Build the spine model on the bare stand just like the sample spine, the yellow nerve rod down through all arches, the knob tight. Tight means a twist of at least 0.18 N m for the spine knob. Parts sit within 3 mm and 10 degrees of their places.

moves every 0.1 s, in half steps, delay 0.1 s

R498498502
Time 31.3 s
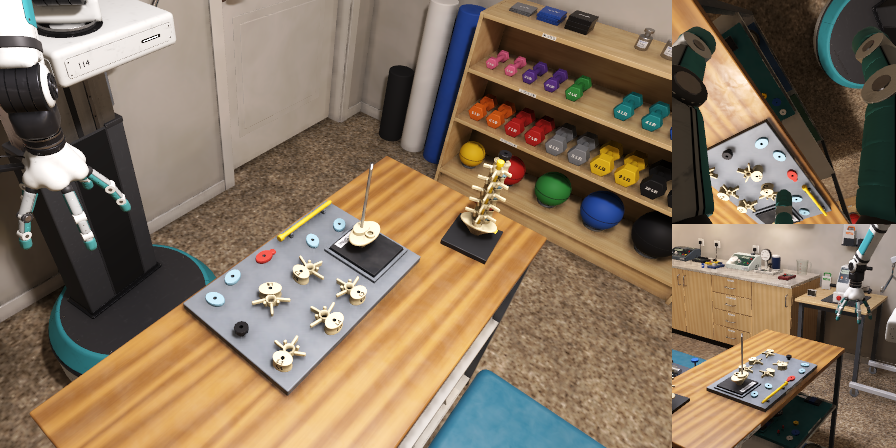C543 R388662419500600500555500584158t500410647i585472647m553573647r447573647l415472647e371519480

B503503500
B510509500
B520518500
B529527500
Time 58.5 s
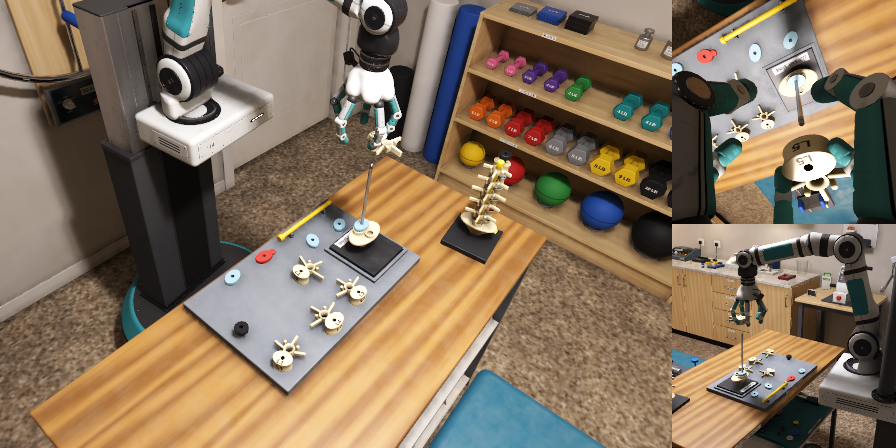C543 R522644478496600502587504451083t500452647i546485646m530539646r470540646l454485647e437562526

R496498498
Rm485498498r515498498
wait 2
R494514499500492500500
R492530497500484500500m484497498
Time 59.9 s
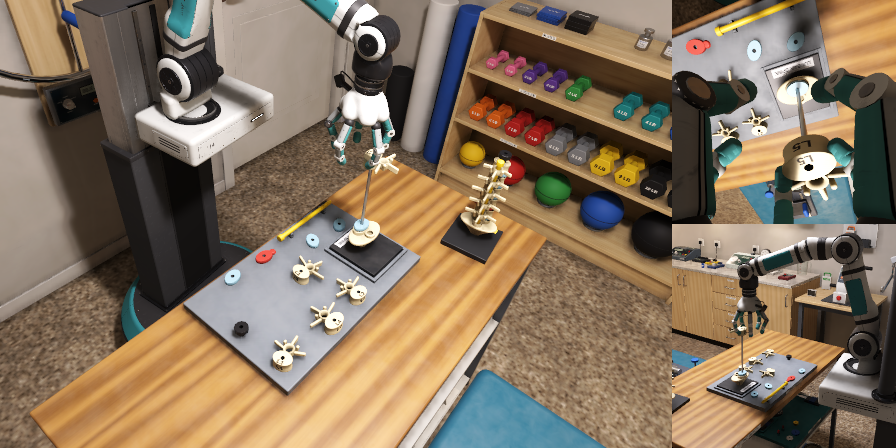C543 R521656477496600502593504462083t500452647i546485646m530540647r470540647l454485647e439563525

hold
Rr517497497
R498500500m482496496r518497497
R498506500
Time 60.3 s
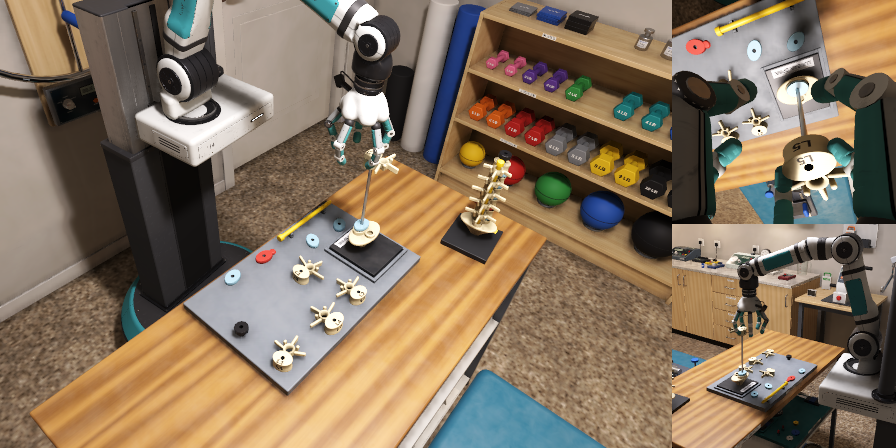C543 R521656477496600502592504462083t500452647i546485646m530540647r470540647l454485647e439563525

R496514500
R496516500
R496514500
hold
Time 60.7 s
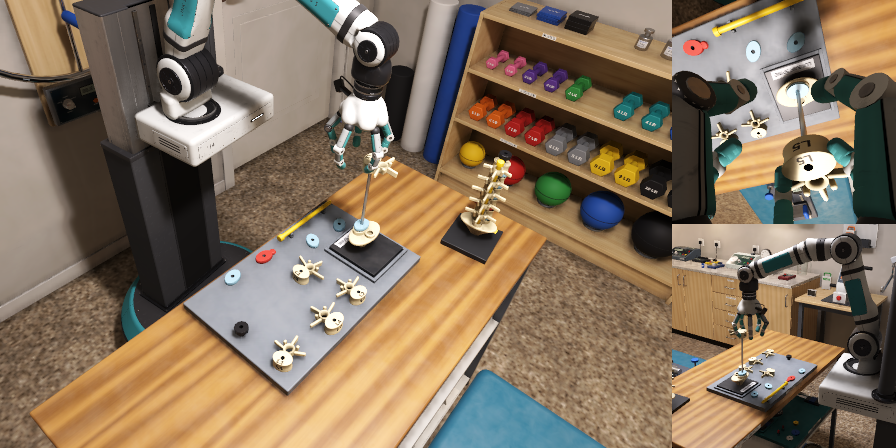C543 R521659477496600502592504462083t500452647i546485646m530540647r470540647l454485647e440563524

Rm481496496r519497496
R498498498
hold
hold
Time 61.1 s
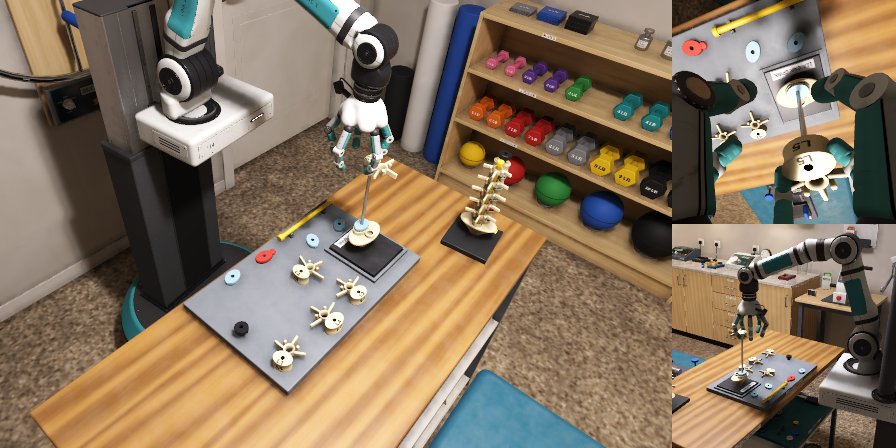C543 R521660477496600502592504462083t500452647i546485646m530540647r470540647l454485647e440563524

hold
R494518501497500494500r520497496
R494542501494500487500
R492566501492500479500m480496496
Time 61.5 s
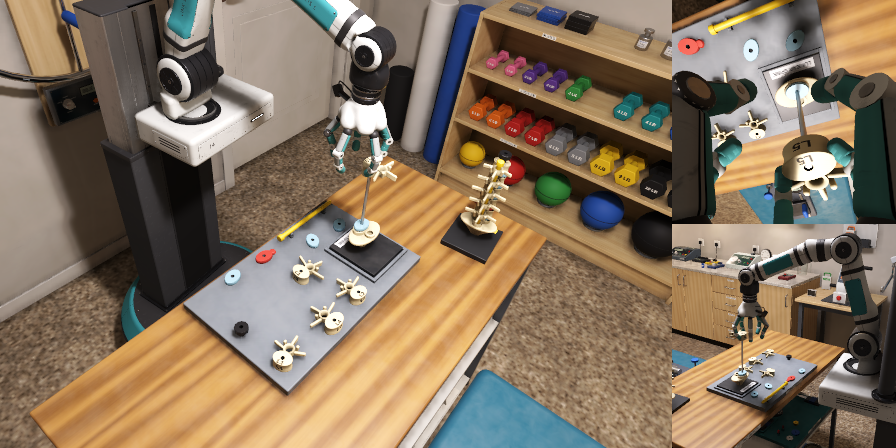C543 R521663477499600500593501462082t500452647i546485646m530540647r470540647l454485647e439563524

R494582501489500471500
R494590501489500471500
R494590501491500477500
R496590500494500487500
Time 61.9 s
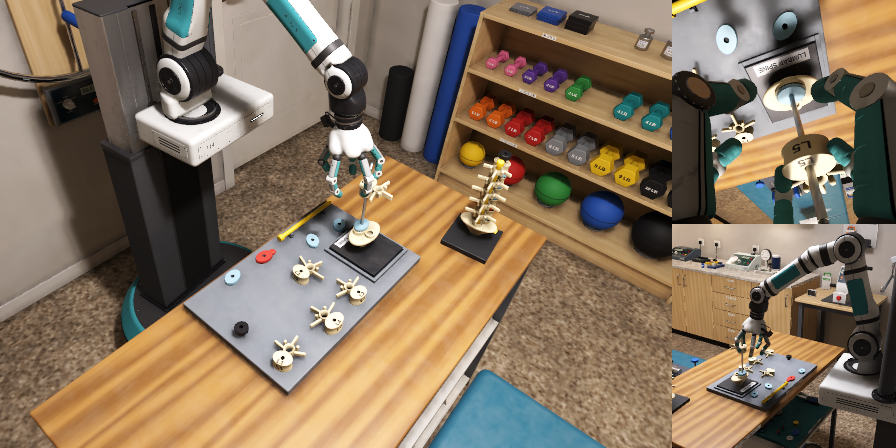C543 R521680477517598493591482463082t500452647i546485646m530540647r470539646l454485647e437562525

R496590500
R496582500m479496496r521498496
R496568500
R496546500
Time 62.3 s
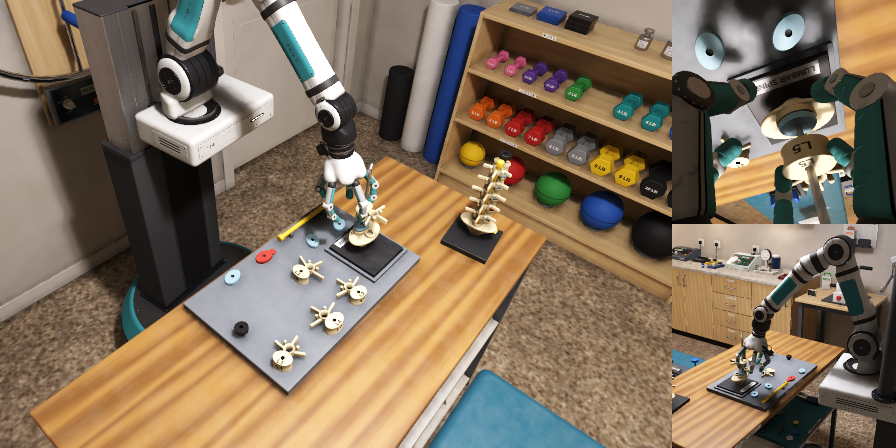C543 R521699477520598492590478463082t500452647i546485646m530540647r471539646l454485647e445565520

R496528500t500498500i502500500m480497496r520499496l499499500
R494512501t500495500i505499500m482500497r518502497l495498500
R492504503t500491500i508498501m484504498r515506498l492497500
R488502503t500489500i510497500m487508498r512509498l490497500
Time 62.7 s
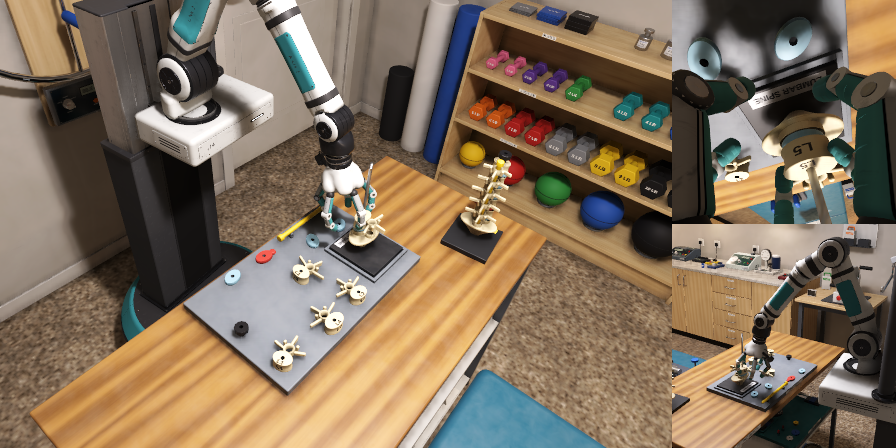C543 R520704477521597491590477463086t500448647i549484646m530541647r471541646l451484647e449567518

R486502504t500489500i511496500m490511499r509512499l489497500
R484502504t500489500i511496500m494512499r505514499l489497500
R485502506t500489500i512496500m497514500r502516500l488496500
R485502506t500490500i511496500m502514500r500517499l489496500
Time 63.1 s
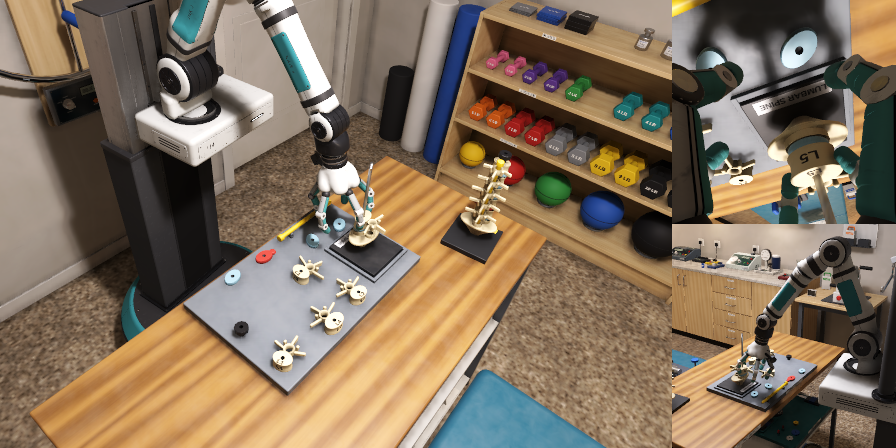C543 R517705478521597491590477463111t500435647i561480647m530554646r470555646l439480647e448567518

R486502504m504512500r498513499
Rm506508499r497508499
Rm506501499r493499500
R496498500m507496500r492493501
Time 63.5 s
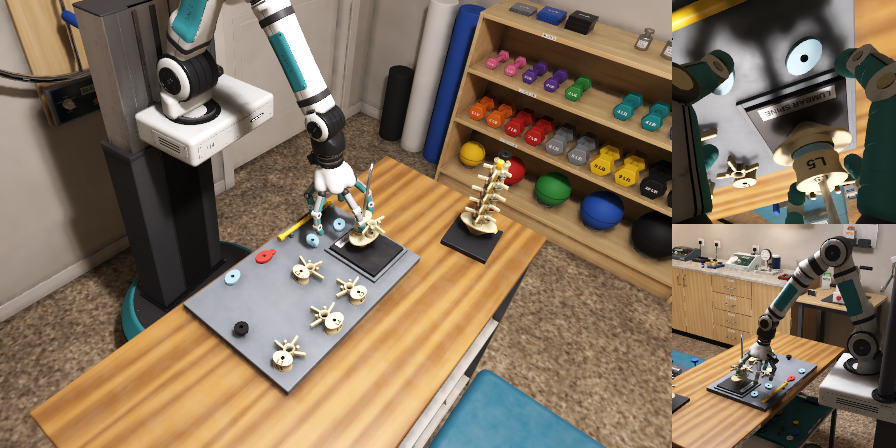C543 R516705479521597491590477463135t500427647i570477647m535567646r467570646l430477647e447566519

Rm507494501r493493501
Rt500498500i501500500m506495501r493494501l499500500
R496500500t500495500i504499500m505499500r494499500l496499500
R496504500
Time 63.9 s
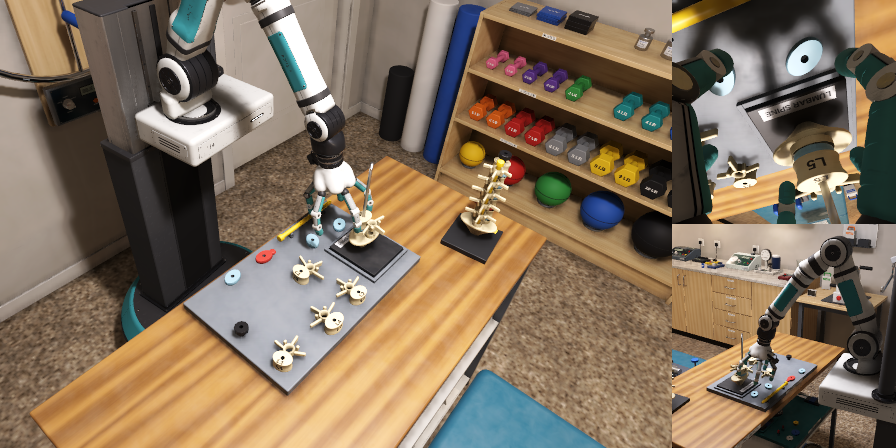C543 R515705479521597491590477463134t500426647i571477647m543562647r458562647l429477647e447566519

R494506501m502502500
R494506501
hold
hold
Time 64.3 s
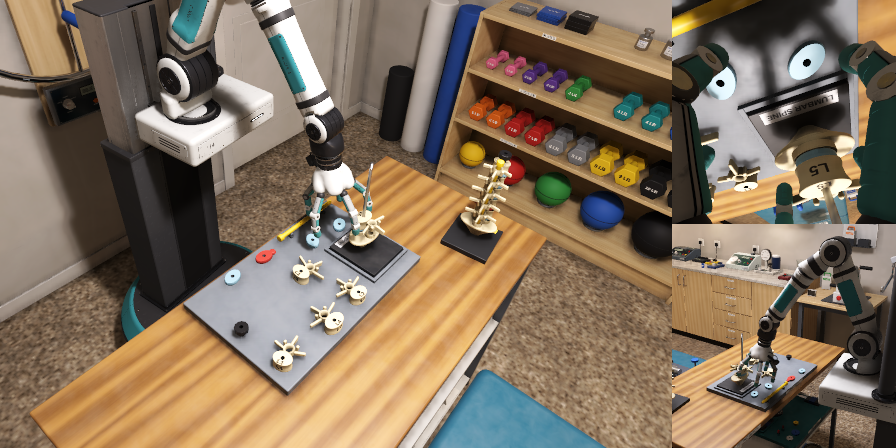C543 R515707479521597491590478463140t500422647i574476647m546563647r455563647l426476647e447566518

hold
R475488509
R451478515500506500500
R441482515502528502500
R448496506503550506500t500503500i499500500m500499500r501498500l501500500
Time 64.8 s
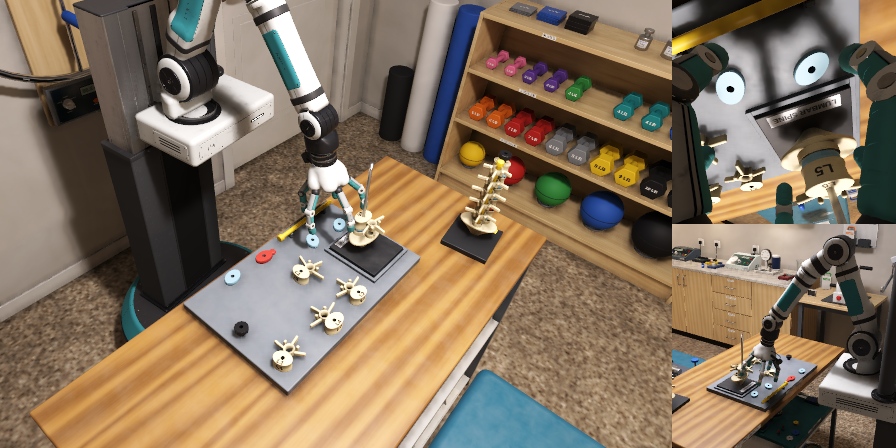C543 R510705481521597491590477462140t500422647i574476647m546563647r455563646l426476647e443564521

R457506497505560508500t500506500i496501500m498496500r503495500l504501500
R463508494505564508500t500509500i493502500m496493500r505493500l507502500
R465508490505566506500t500510500i490503500m494492500r506491500l509503500
R466508488507564505500t500508500i490504500m493491500r507491500l510504500
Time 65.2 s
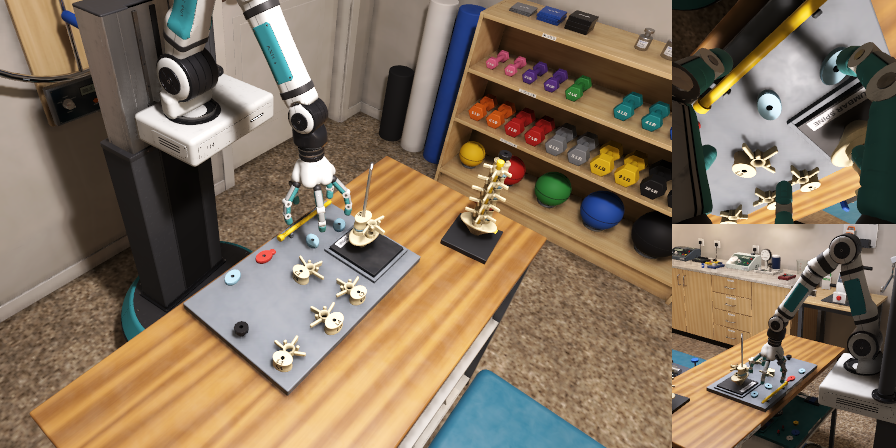C543 R501705481512598487568483428131t500427647i571477647m544560647r457559646l429477647e440563523

R466508486506564503500t500505500i490504500m493491500r507491500l510504500
R468508483506564503500t500504500i490504500m493491500r507491500l510503500
R468508481506564501500t500505500i489503500m493491500r507490500l511503500
R469508477508564501500t500506500i489503500m493491500r507490500l511503500
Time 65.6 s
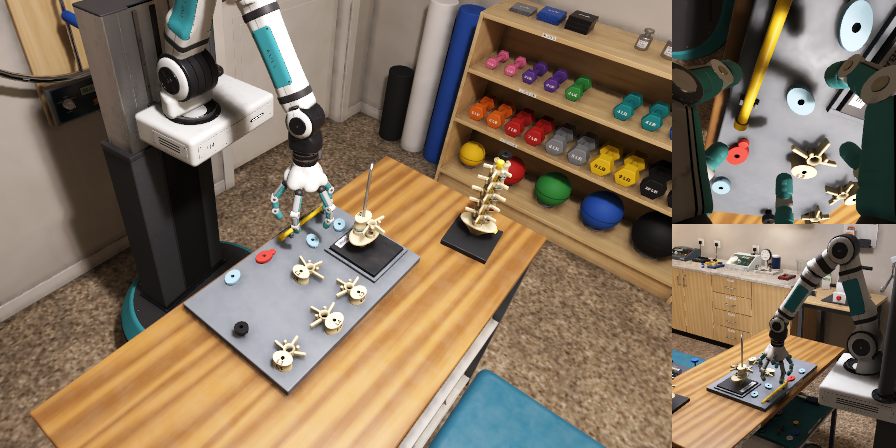C543 R494707478503599488527488405108t500436647i559481647m536550647r465548646l441481647e441564521

R467510476508564501500t500508500i489503500m494491500r503496500l511504500
R467510472508564499500t500508500i495502500m497496500r503496500l505502500
R466508470506564497500t500509500i496502500m498496500l505502500
R464508468506564497500t500505500
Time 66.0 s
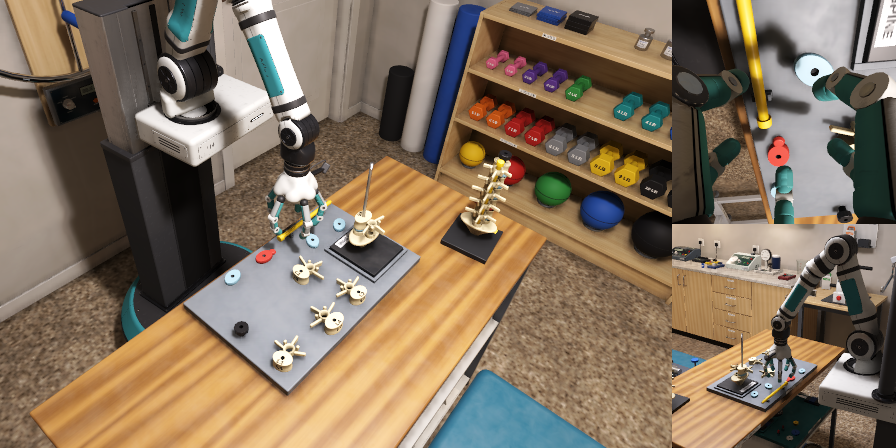C543 R487710473499600494480494402088t500444647i547485647m529540647r471540646l453485647e442565516

R462508468506562497500t500505500
R462508468506560497500t500503499i496501499m498497499r502497499l504501499
R469506473504548498500t500507499i491503498m494493498r505492499l509503498
R478504480504534498500t500501500i499500500m499500500r500499500l500500499
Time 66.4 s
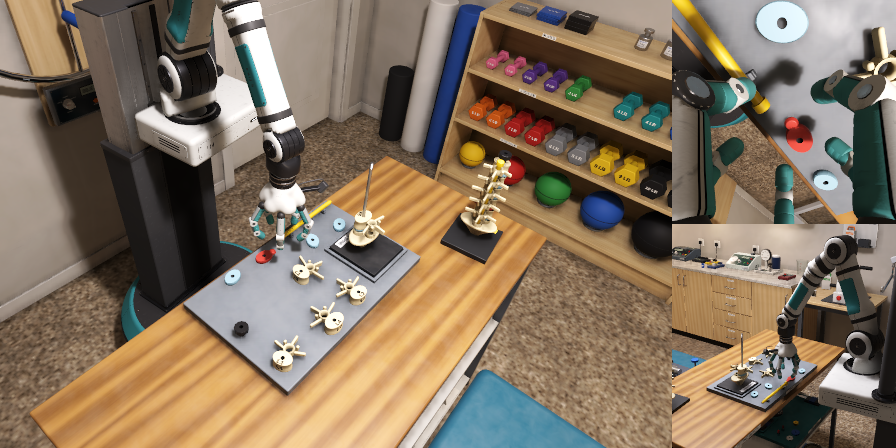C543 R480712467499600499438499421080t500451647i545486647m528538647r472538646l456486647e440566511

R487502491502518498500t500501500i502499500m501502500r499502500l497499500
R494500497t500499500m503504501r497504501
hold
hold
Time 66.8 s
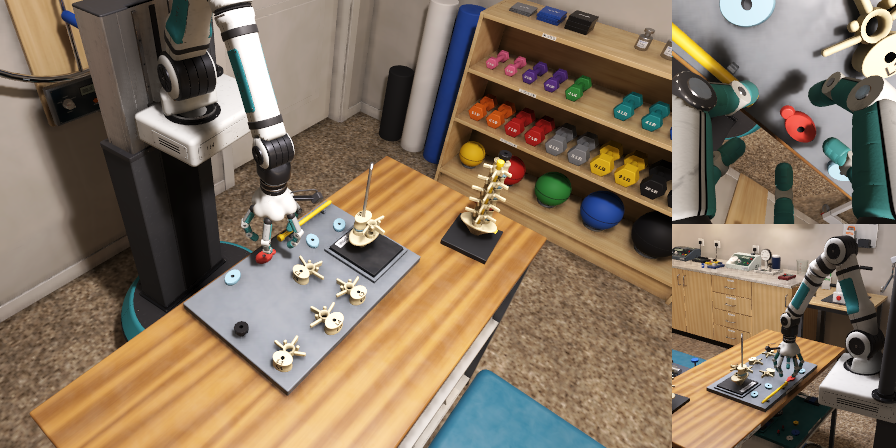C543 R477712464501600501426501433077t500453646i544486646m527537646r473537646l456486646e439567509

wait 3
R500498502
hold
hold
R498500500
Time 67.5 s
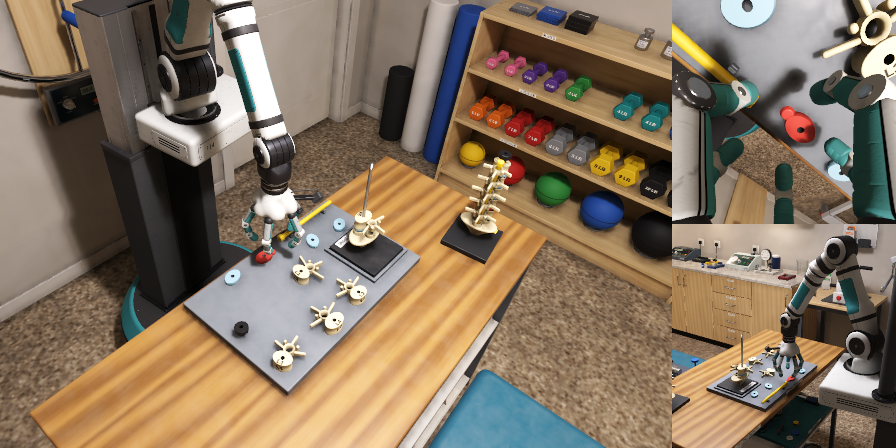C543 R477712464501600501427501432078t500453646i544486646m528538647r472538647l455486646e440566509

hold
R498510500
R496528500500496500500
R496542500500494500500
R496546500
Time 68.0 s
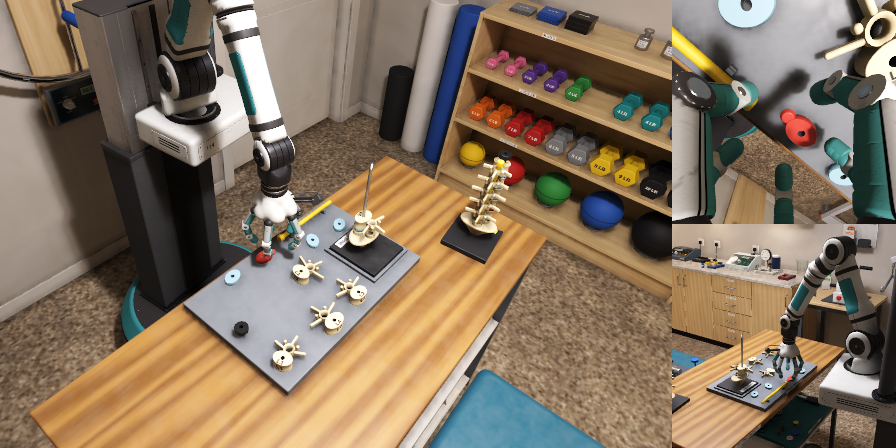C543 R477715464501600501427501431078t500453646i544486646m528538647r472538647l455486646e441568507

R496536500500498500500
R498524500
R498512500t500503500i497501500m498497500r502497500l503501500
R498506500t500506500i494502500m496494500r504494500l506502500
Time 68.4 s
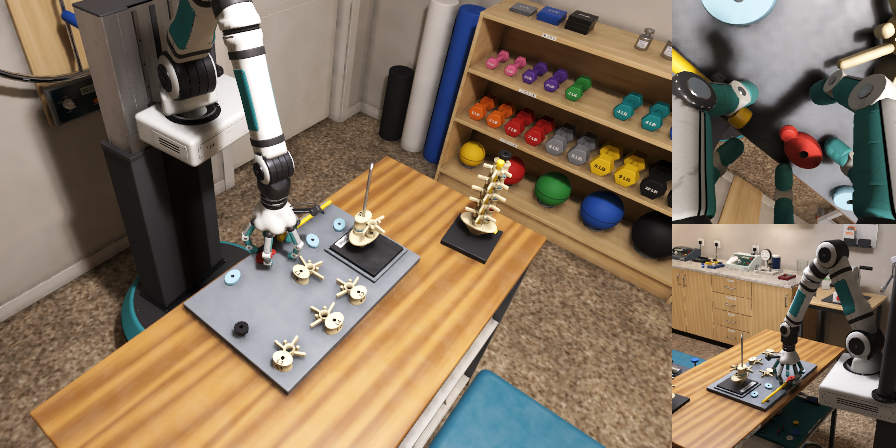C543 R477723464500600501429501430078t500453646i544486646m528538647r472538647l455486646e445571502

Rt500510500i491503500m494492500r507492500l509503500
Rt500501500i498501500m498497500r503497500l502501500
Rt500505499i493502498m495493498r506493498l507502498
Rt500508497i488504496m492490496r508489496l512504496
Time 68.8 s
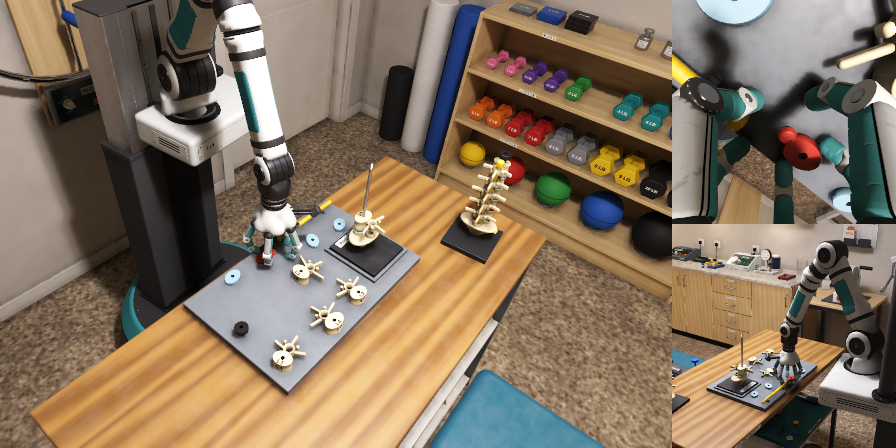C543 R476724464500600500429500430064t500461646i538488646m524533646r476533647l462488646e446572502

Rt500510497m492489496r508489496
R498500502i491503498r507492497l509503498
hold
Rt500501500
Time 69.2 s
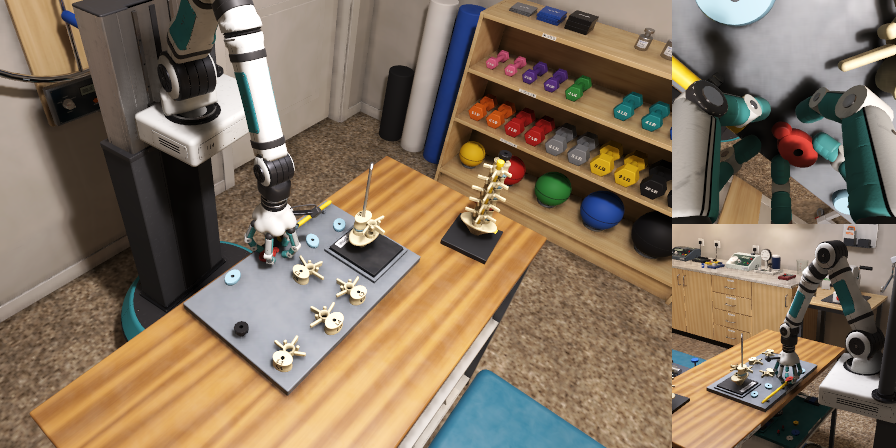C543 R477724464500600501429501430049t500469644i527491643m522524644r478524644l473491643e446572501

R498492500t500494503i509497504m500506503r500506503l491497504
R498482500t500494503m500507503r500507503l491497504
R500460502500494500500m499507503r500508503
R505432506500484500500m498505502r502505501
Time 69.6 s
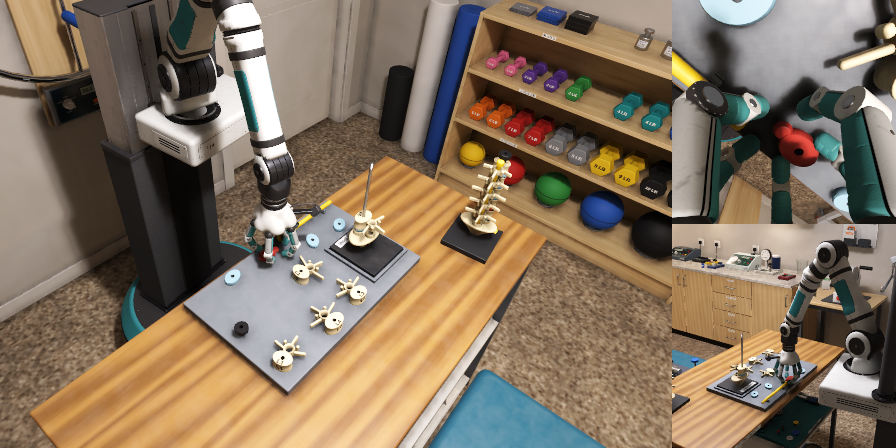C543 R477723464500600501429501430055t500465646i531490646m523528646r477527646l469490646e445571502

R513420511500468498500m497503501
R520430518500448500500
R524440519500436500500m497500499r503500499
R526442517500434500500m497499499
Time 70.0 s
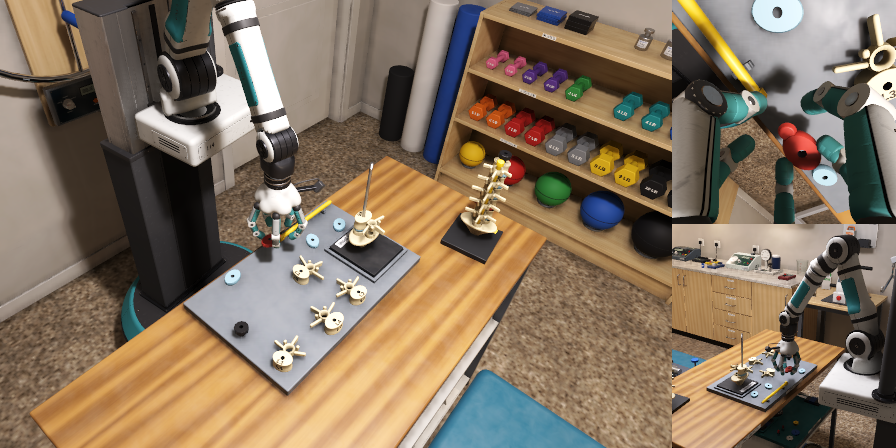C543 R479708466500600501447501415061t500464646i534489647m523533648r477532648l466489646e438565513

R524440513500434500500m497498498r504499499
R524440513502432500500m497497498r504498499
R523440511502432500500m496497498
R523442509500432500500r504497499
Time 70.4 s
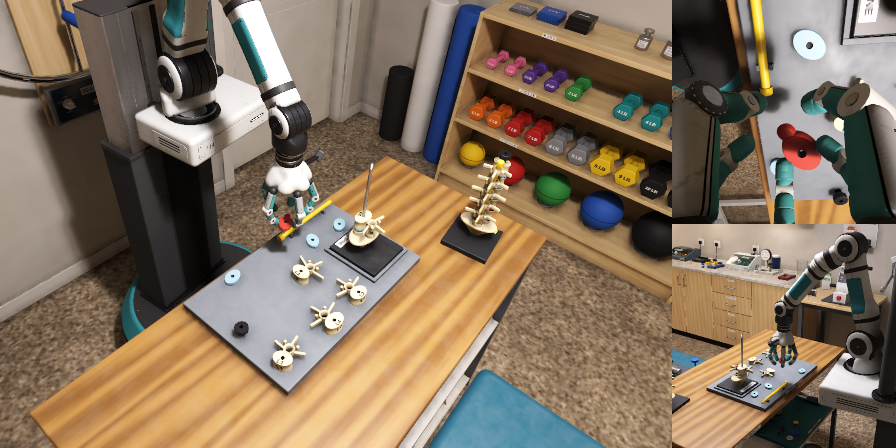C543 R485696470500600501494501400060t500464646i534489647m522531647r477532647l466489647e433562521

R523442506500434500500m496498499r504497499
R525444505502434500500
R524444501502432500500r505497499
R526446501500432500500
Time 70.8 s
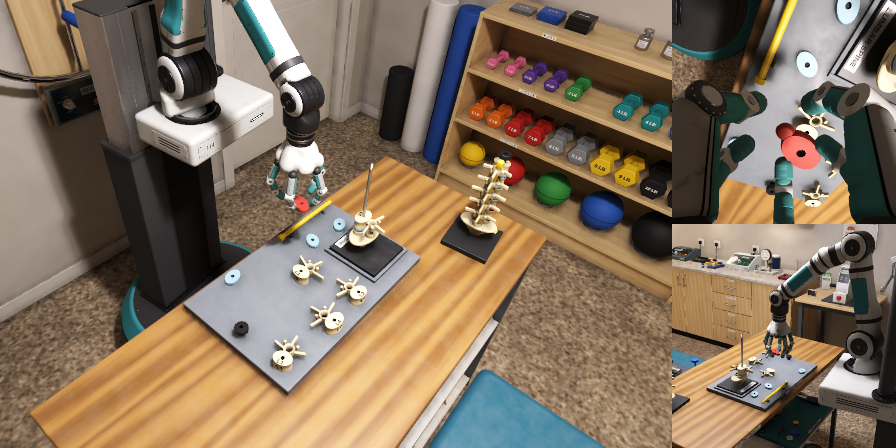C543 R490684471500600501542501409058t500464646i534489647m522530647r478530647l466489647e430561526

R526448499500432500500m495498499
R528450497500434500500
R532452496500434500500r505499498
R534454496500432500500
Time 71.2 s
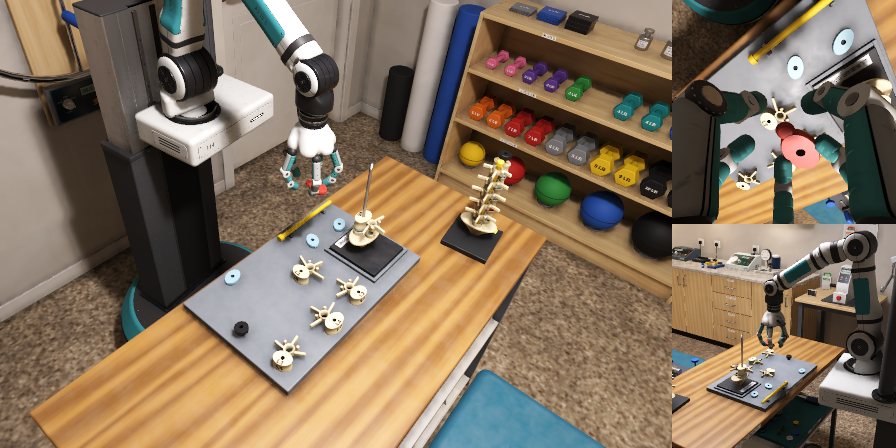C543 R496672471499600500581501441057t500464646i534489647m522529646r478529647l466489647e428560528

R534456494500432500500
R535458492500432500500m494499499
R539460492500434500500r506499499
R542460493500434500500
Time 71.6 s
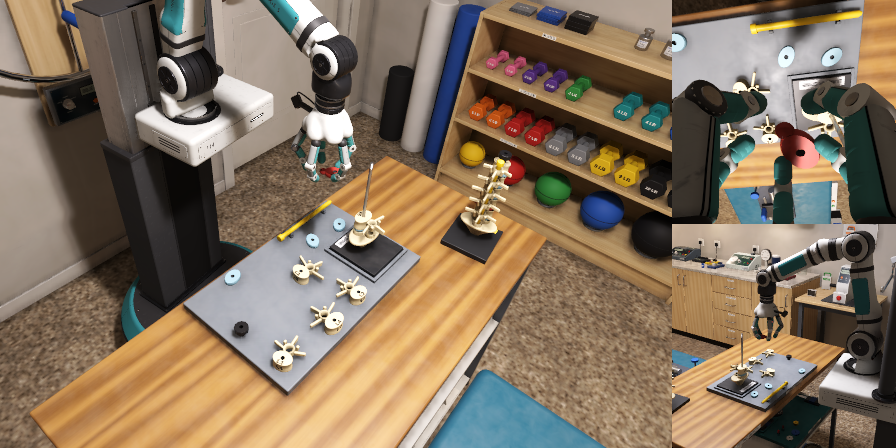C543 R504663470499600500599501487057t500464646i534489647m522529646r478529646l466489647e430561527

R542458493500432500500
R544458495502432500500r506500499
R546460495502432500500m493499499
R548460495500432498500
